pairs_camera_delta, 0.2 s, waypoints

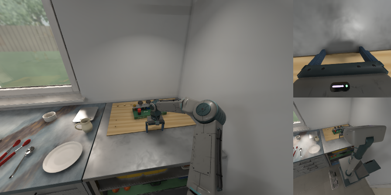R 62 251 846, 0 88 47, -99 8 -15, 110. Base. Camera 1540, 0 -88 -48

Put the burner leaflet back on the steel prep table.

position x=+2 y=-1 z=-5 rotation rx=+1.0 ry=+0.5 rz=+0.7 | base forward=+0 left=+0 turn_left=+0.0
